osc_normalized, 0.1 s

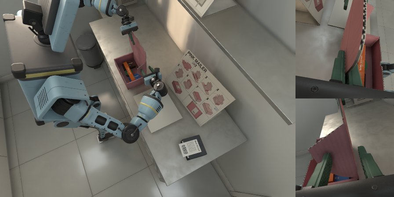R 508 -97 179, 0 96 -27, 100 -1 -2, 48. L 521 112 220, 0 -81 -58, -100 0 1, 3. Base. Camera 235 -677 1071, 19 39 -90, 90 -44 0

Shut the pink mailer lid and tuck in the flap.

[-0.006, 0.077, 0.000, 0.000, 0.000, 0.000, 0.13, 0.000, 0.000, 0.000, 0.000, 0.000, 0.000, 1.00, 0.000, 0.000, 0.000]
